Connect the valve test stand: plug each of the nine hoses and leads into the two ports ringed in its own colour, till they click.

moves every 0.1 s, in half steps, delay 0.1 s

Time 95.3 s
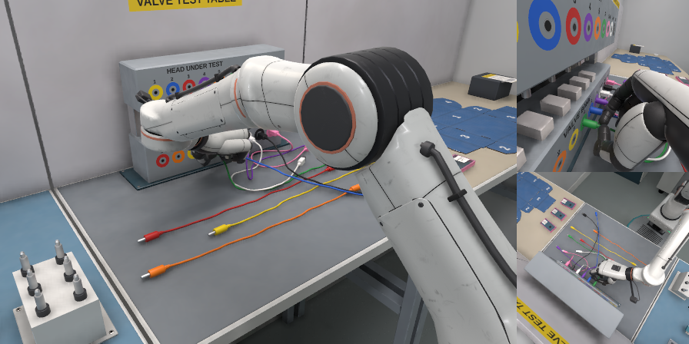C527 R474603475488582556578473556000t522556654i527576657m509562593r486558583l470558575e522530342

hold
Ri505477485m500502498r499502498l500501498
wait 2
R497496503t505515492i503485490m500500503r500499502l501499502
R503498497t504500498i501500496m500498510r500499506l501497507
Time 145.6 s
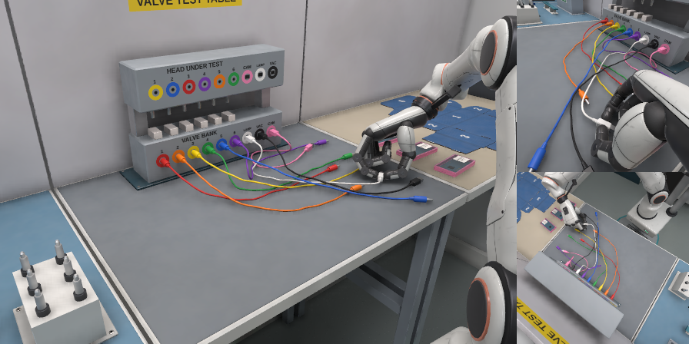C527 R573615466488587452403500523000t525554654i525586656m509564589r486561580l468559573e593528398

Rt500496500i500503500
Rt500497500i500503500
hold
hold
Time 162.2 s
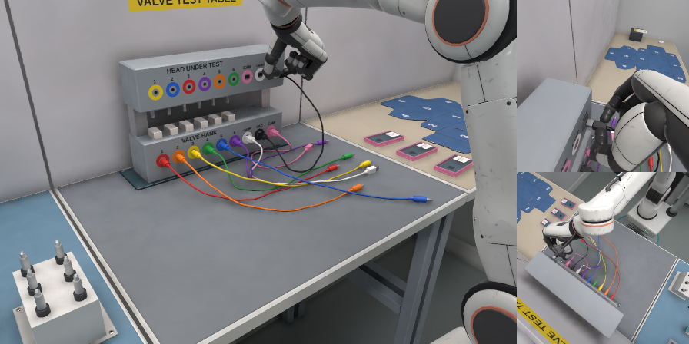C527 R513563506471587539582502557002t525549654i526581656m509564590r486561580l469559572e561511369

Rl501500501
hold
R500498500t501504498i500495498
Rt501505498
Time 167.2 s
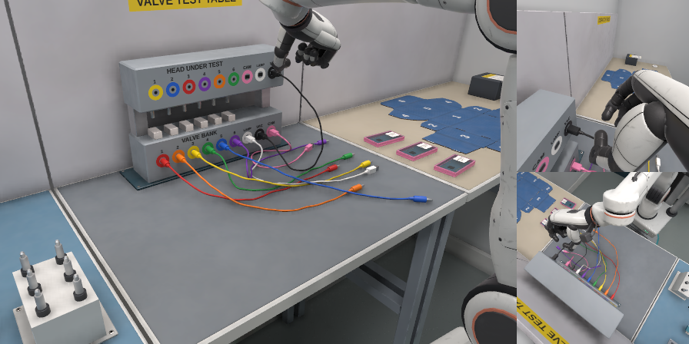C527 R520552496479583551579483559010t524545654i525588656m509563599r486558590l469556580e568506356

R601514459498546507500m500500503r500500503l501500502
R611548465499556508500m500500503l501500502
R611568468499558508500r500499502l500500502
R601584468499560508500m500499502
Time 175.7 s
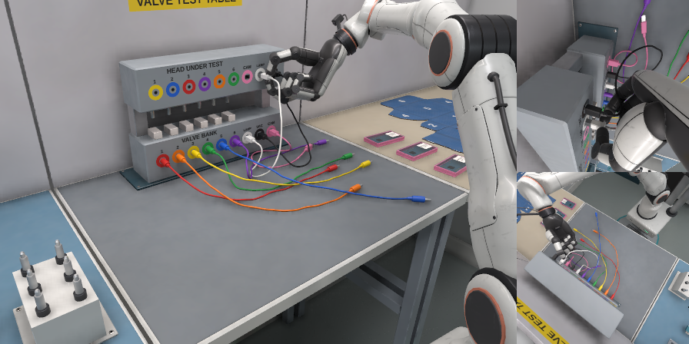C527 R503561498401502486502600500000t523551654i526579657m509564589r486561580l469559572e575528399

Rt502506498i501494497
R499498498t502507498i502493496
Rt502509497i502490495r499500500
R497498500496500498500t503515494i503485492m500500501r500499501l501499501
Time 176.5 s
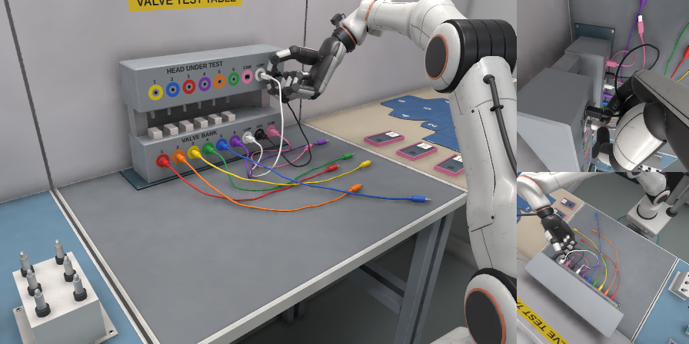C527 R503561499401504487505600495000t522552654i526580657m510564590r486560581l469558573e575529401

R495496504499498498500
R496496501
hold
hold
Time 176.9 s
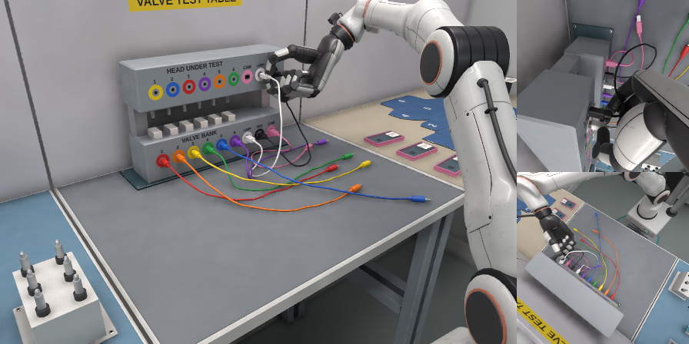C527 R502561499401506486507600493000t522552654i526580657m510564589r486561580l469559572e574532403

R499498498t505517492i504482489m500500501l500500501
R500498497t503510496i502491494m500498507r500498505l501499502
Rt502500500i500501498m499497511r500495508l501498506
Rt502497501i499505500m499499507r500498507l501497507
R503498497t502496501i499505500m500500504r500499504
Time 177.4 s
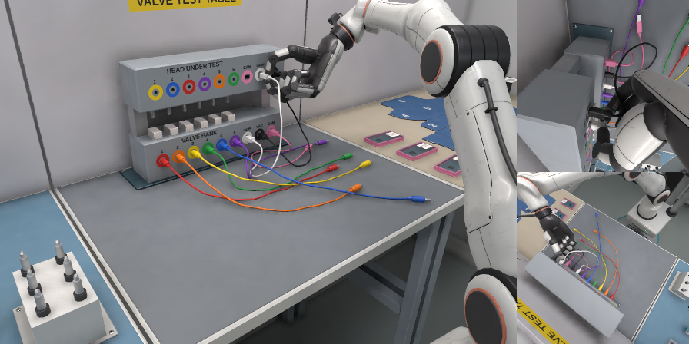C527 R502561499401505486506600493000t522552654i526580657m509561596r486558585l469558575e574531402

R506500495t502497501m500500503r500500503
R510502490t501499500m500500503r500500503l500500502
R512502483t500504500i501497500m500501505r500500505l501499505
R513502481t500506500i501495500
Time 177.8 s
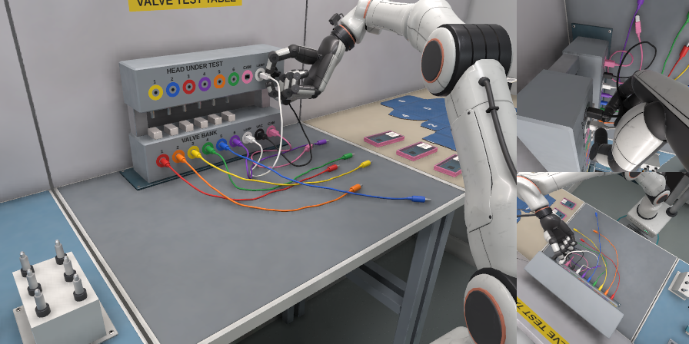C527 R503562499401505486506600493004t525548655i525586657m509561601r486557590l469556581e575530402

R511502485t499505500i500495500
R506500492t499499500i500495500
Rt500498499i501495500
R497496500i501494500
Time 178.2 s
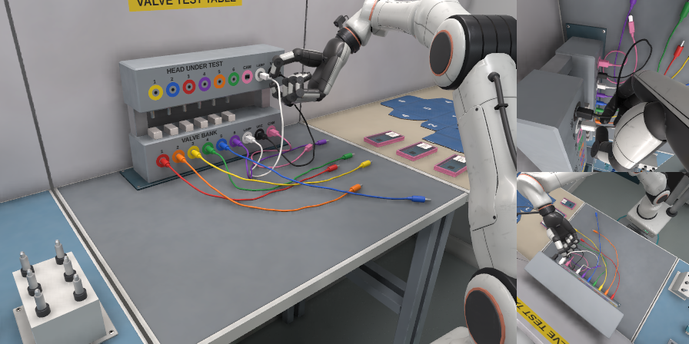C527 R505562496401505486506600494000t524553655i526580657m509562605r486557594l470555585e576527399

R496494501i500494499
R494496505i500494499
R492498506t500501500i500499499
R489498506t501511496i502491495m500500498r500500498l500501498
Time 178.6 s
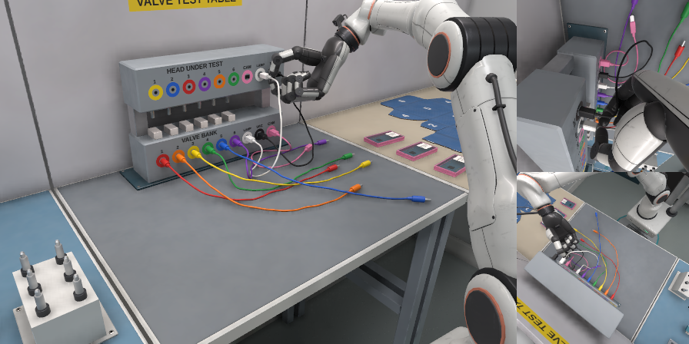C527 R504562497401505486506600493000t524550655i526575657m509562605r486557594l470555585e575529400

R489496506t503520491i504483489m500500495r500500496l501500496
R491494505t504526487i505477485r500500496l501501496
R491492505500500500500i505477484m500500495r500500496l501501496
R493492504i505476484m500500496r500500496l501501496
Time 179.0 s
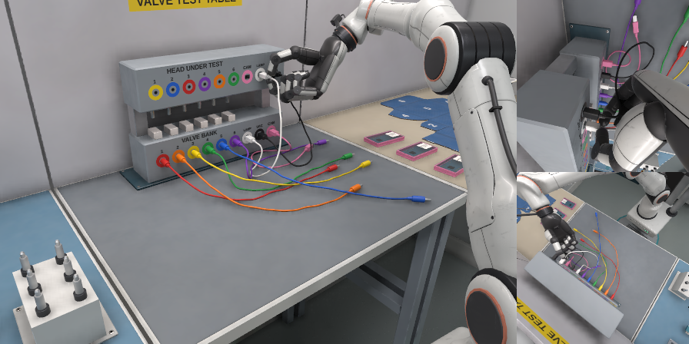C527 R504562498401505486506600493000t523550655i526576658m509562601r486557590l470556581e575530401

Rm500500496r500500496
Rm500500496r499501496l500501497
Rt504525486i505475483m500500496r499501496l500501497
Rm500500496r500501496l500501497
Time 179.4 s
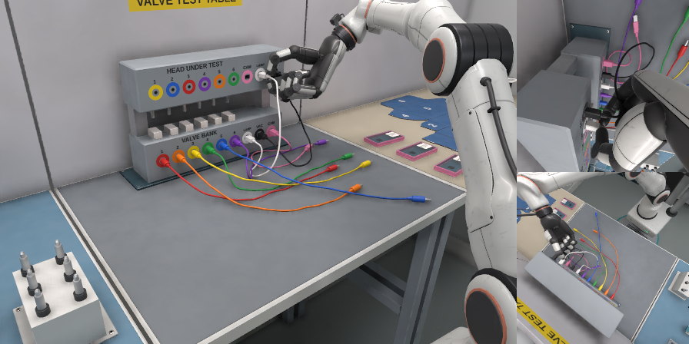C527 R503562499401506486507600493000t523551655i526576658m509562595r486558585l470557577e575531402

Rm500500496r500501496l500501497
R493496501
Rm500501498r499502498l500501498
R493496501
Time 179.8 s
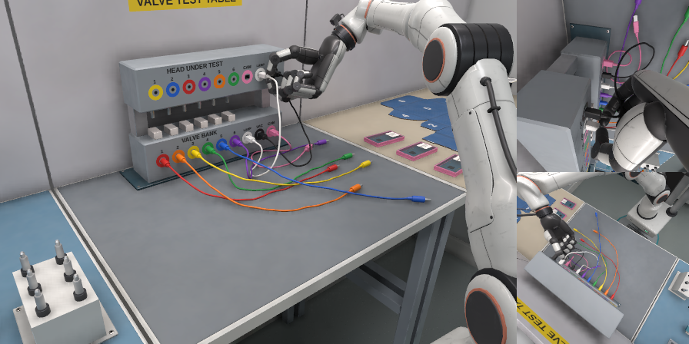C527 R503562499401506486507600493000t523551655i526576658m510563590r486559581l469558573e574531402

R493496501
R491496502
hold
hold
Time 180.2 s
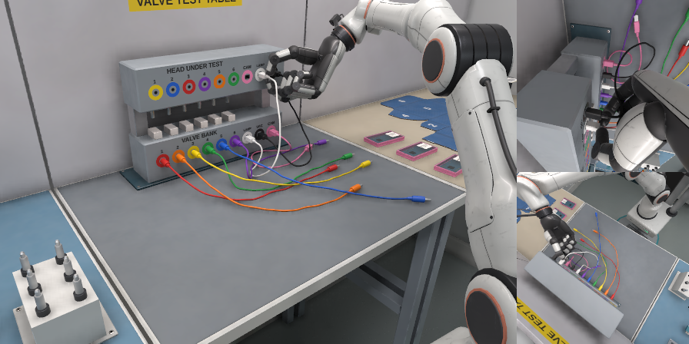C527 R503562499401505486507600493000t523551655i526576658m510564589r486560580l469559572e574531402

R497496500t504523488i504478485m500500501r500501500l500500501
R502498496t503511494i502492492m500499507r500498503l501498505
R505498493t502497499i499508497m499499508r500497509l501497510
R506498492t501492501i498514499m499498512r500497512l501498506
R511498488t500490501i498515501m500497507
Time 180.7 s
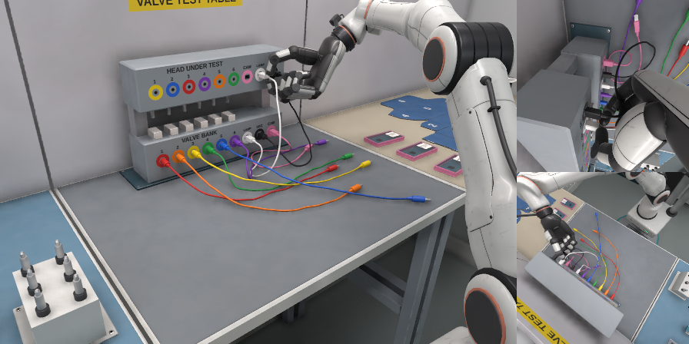C527 R503562498401505486506600493000t525551655i527577655m509562596r486558584l469557577e574530401

R513496481t499494500i498508501m500499505r500501504l501500502
R520492471i499501500m500501503r500500502
R526484463i500499500l500500502
R534472454t500501500r500500501l500500502
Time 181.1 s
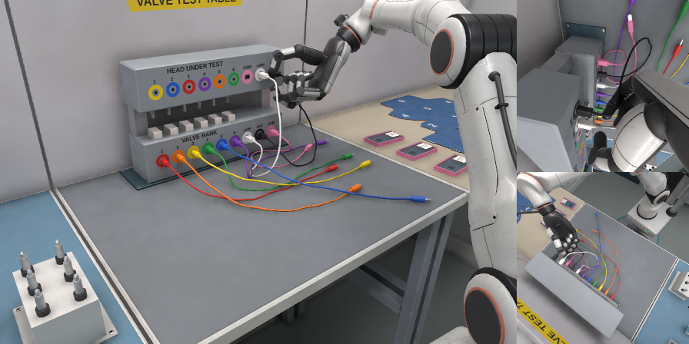C527 R506561495401505486506600493013t524542655i524591656m509561604r486557593l470556582e576526397

R539462450502496496500l500500502
R550468464517478483500
R558484483531460469500l501499501
R562502506540452464500
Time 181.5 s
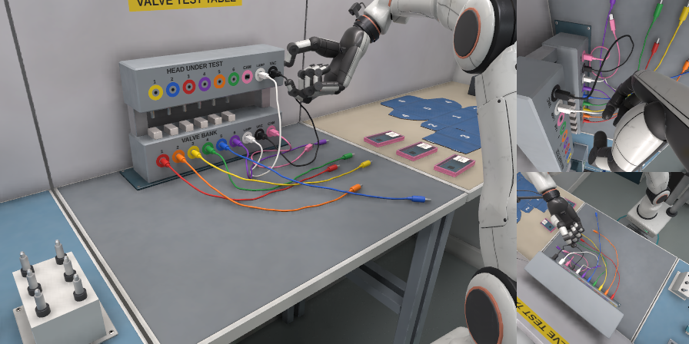C527 R515555485402511481511599500012t524543655i525591656m509561605r486557594l469556584e578520389

R559516518546448467500
R554528528550448472500
R550534532551450476500
R548542536553450480500
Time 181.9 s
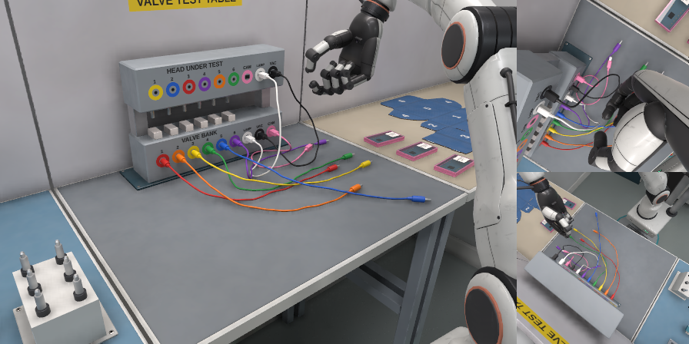C527 R529561488421544458528588540012t524543655i525591656m509561605r486557594l470555584e578525396

R544548541555452485500
R542556548556452490500
R539562551557452494500
R535572554557452500500
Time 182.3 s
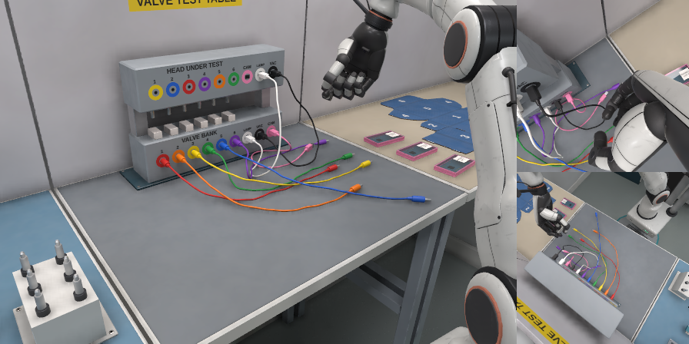C527 R540573497445570455513561578012t524543655i525591656m509561605r486557594l470555584e579524395

R529578557556454505500
R520588559553454511500
R512592555550456513500
R502586543540464514500
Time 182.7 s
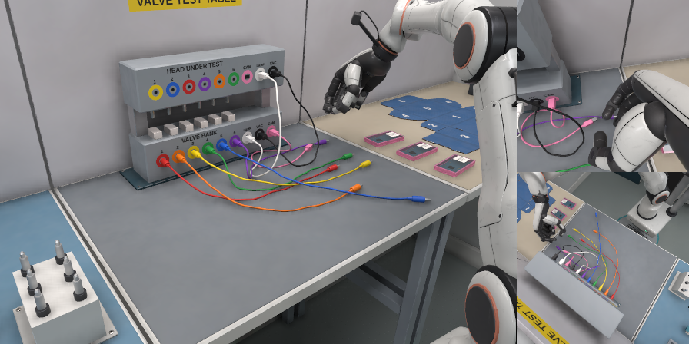C527 R547590510457584467477525594012t524543655i525591656m509561605r486557594l470555584e583525397

R492568525530474514500
R492542509518488509500
R496518501508498504500
hold
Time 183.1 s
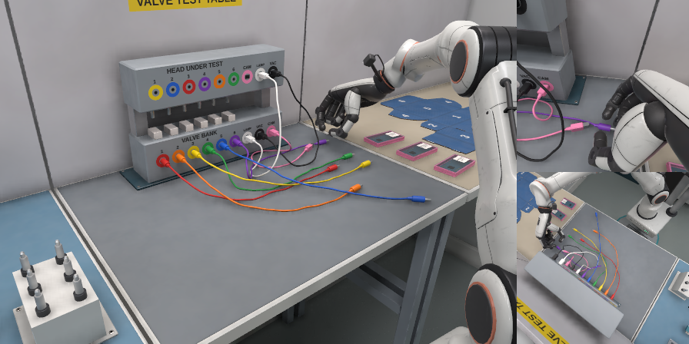C527 R546606517456586476456502590012t524543655i525591656m509561605r486557594l470555584e586532403

hold
hold
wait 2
R497498497
hold
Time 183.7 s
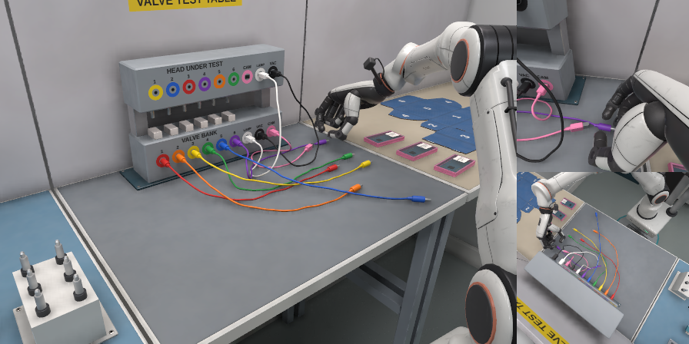C527 R546606517455587478456500590012t524543655i525591656m509561605r486557594l470555584e585531402

R499496498
hold
hold
R481506490
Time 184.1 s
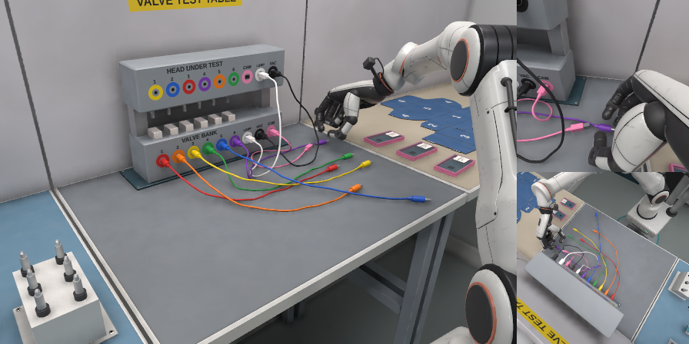C527 R545606517455587478456500590012t524543655i525591656m509561605r486557594l470555584e585531402

R462514479500498500500
R449520472
R449524472
R462530479
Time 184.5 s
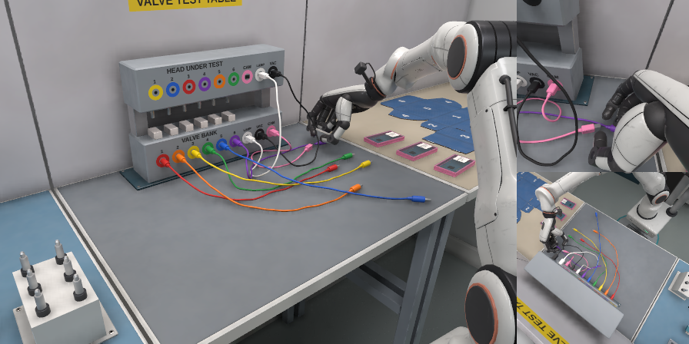C527 R539609514455587477455500589012t524543655i525591656m509561605r486557594l470555584e583529400

R484532490t500502500i500497500
R496522495t500505500i500495500
R500514497
R500514497i500495500
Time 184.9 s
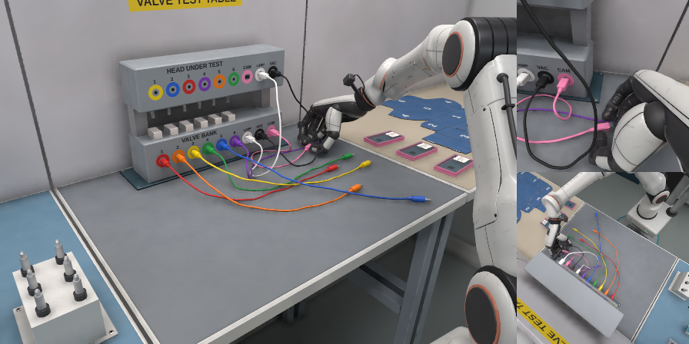C527 R533614511456587478455500589009t524545655i525588657m509561605r486557594l470555584e581528400

R502514496t500502500i501495500
R501514494497500503500t500502500i501495500
Rt500503500i501495500
Rt500504500i500495500
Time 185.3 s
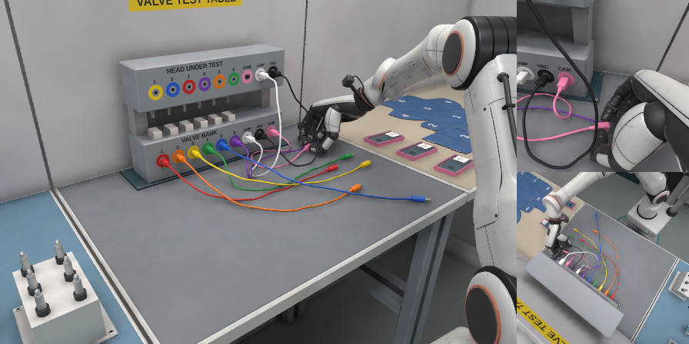C527 R533615512457588479455499589003t524549655i526584657m509561605r486557593l470555584e580528399

R501512494t500500499i500499499
Rt501505497i501493497m500500498r500500499l500501499
Rt501511494i502488494m500500496r500500496l501501496
Rt502515493i503485492m500500495r500500496
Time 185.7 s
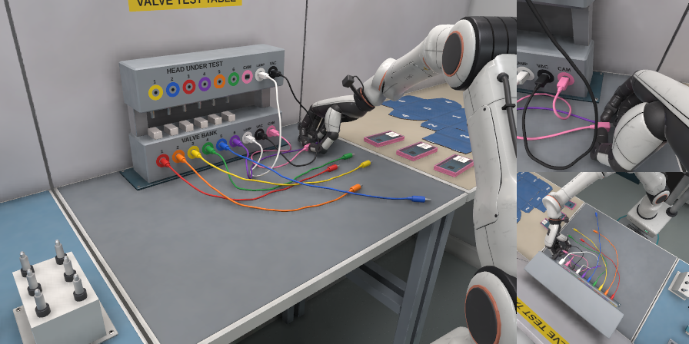C527 R533615512456588479455499589000t524551654i526582656m509561604r486557592l470555584e580528399

Rm500500495r500500496l501501496
Rm500500495r500501496l501501497
Ri502487493m500500496r500501496l501501497
Rm500500496r500501496l500501497
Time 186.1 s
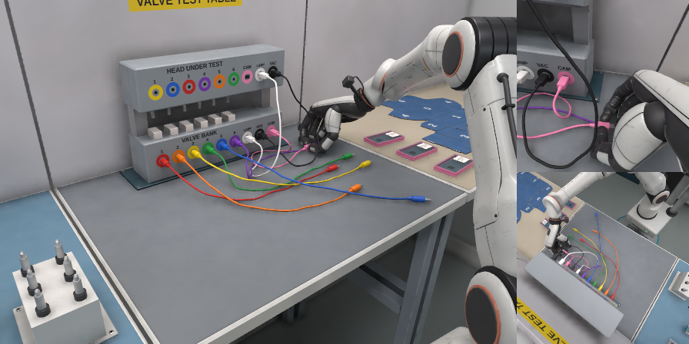C527 R533615512456588479455499589000t525552654i527580656m509561598r486557586l470557579e580528399

Rm500500496r500501496l500501497
Rm500500496l500501497
Rm500501496r499501497l500501497
hold
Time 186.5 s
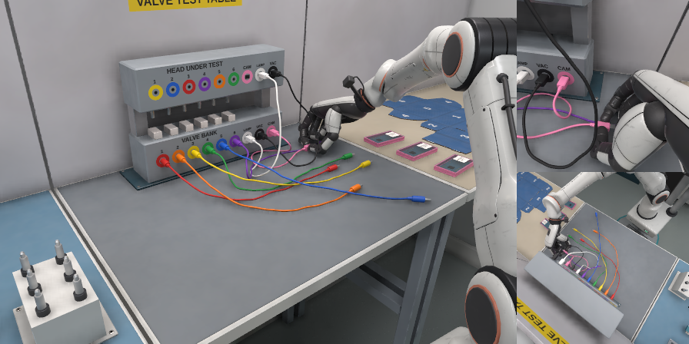C527 R533615511456587478455499589000t525552654i526580655m509562592r486558582l469558574e581528400

Rm500502498r499502499
hold
hold
hold
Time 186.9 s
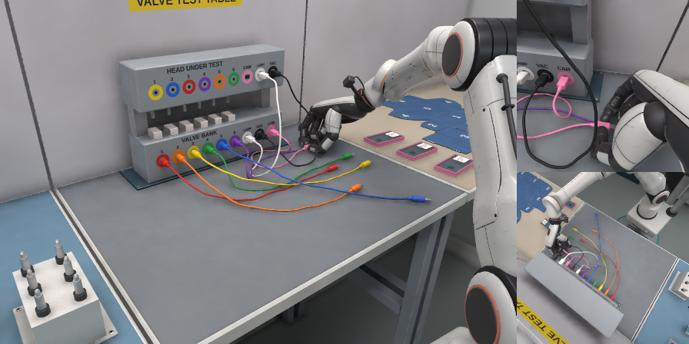C527 R533615511455587478455499589000t525552654i526580655m509564589r485560580l469559573e581528400

hold
R501504494t501512494i502488494r500501499
R501498494t501511495i502489495
R502488496t501510496i502490496
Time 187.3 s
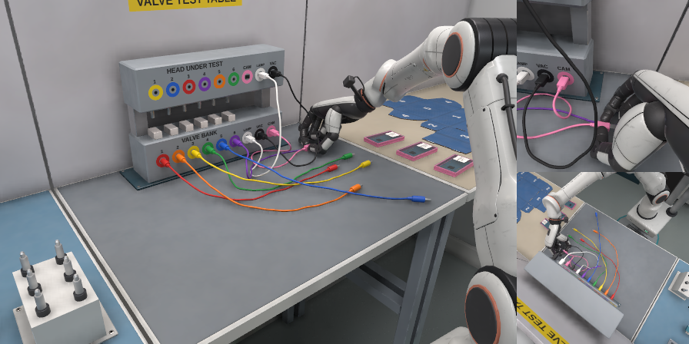C527 R533615511455587478455499589000t525552654i526580655m509564589r485560580l469559573e581528400

R500478497
R500464497t500508496i501492496
R503458495t500505498i501495498
R525462477500496500500t500504498
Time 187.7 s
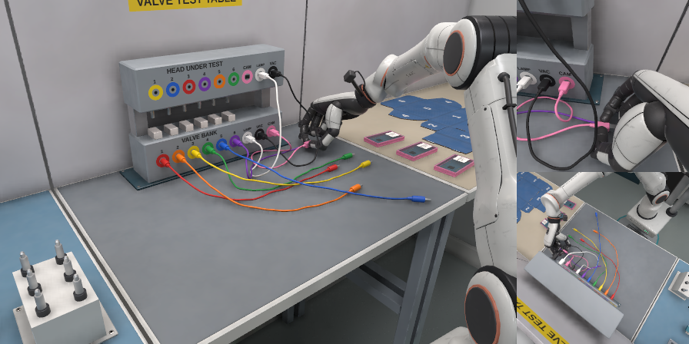C527 R533611511455587478455500589000t525552654i526580656m509564589r486561579l469559572e581527399

R550472454500494500500i501496498
R575488433500492500500i500495498
R590502421498490501500t501506498
R595510417497488500500t501507497i501494497
